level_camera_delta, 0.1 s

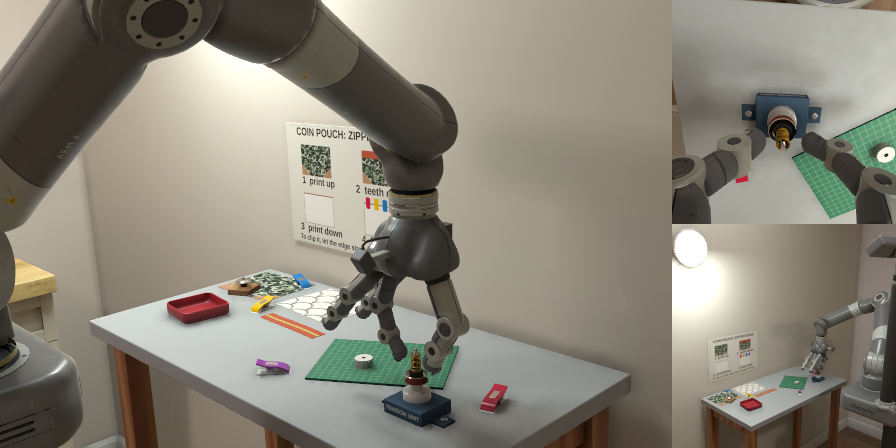R 78 391 948, -2 100 2, -67 -3 74, 32, tips 0 -29 176, 30 125 157, 0 27 178, -30 124 157. Base. Camera 476, -1 23 97, 100 6 0

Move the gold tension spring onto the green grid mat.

R500500500500500500495t500504500i500500500m500496500r500500501 B500500500
